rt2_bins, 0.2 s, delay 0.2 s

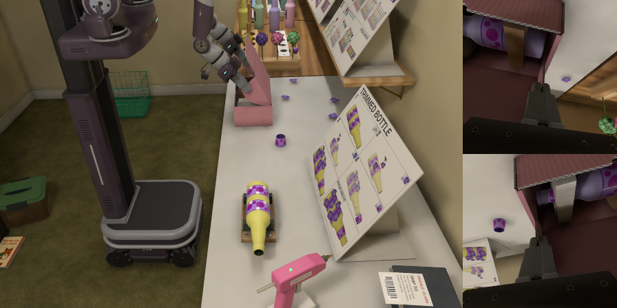R 488 -127 153, 65 -1 -76, 4 100 2, 2. L 487 115 155, 64 1 -77, -3 100 -2, 2. Base. Camera 529 -1417 777, -7 82 -57, 100 5 -5

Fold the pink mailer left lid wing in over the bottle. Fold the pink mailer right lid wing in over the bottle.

0 126 128 125 128 120 128 255 126 128 125 128 120 128 255 128 128 128
